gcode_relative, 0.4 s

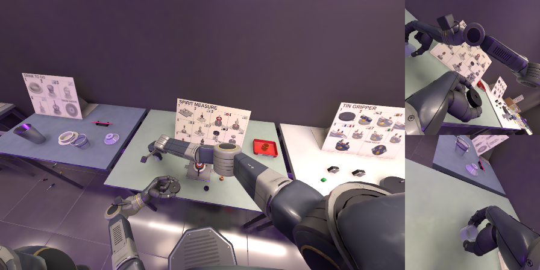R 569 190 34, 0 0 -100, 77 64 0, 37, tips 15 19 125, 24 71 126, 6 72 125, -10 41 66, -21 39 59. L 331 81 135, -21 -98 1, -98 21 0, 28, tips 15 -17 124, 15 -74 125, 7 -45 62, -10 -43 56, -22 -42 50. Base. Head -9 50. Camera 110 -10 730, 64 -10 -76, -15 -99 0

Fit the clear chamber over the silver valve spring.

T1 G91 G1 X0.0 Y0.0 Z0.0 A0.0 B0.0 C0.0 S19.0
T1 M100 (thumb) 0.0 1.4 -0.4
T1 M100 (index) -0.4 -2.7 0.1
T1 M100 (middle) 0.0 -4.7 0.1
T2 G91 G1 X0.0 Y0.0 Z0.0 A0.0 B0.0 C0.0 S12.8
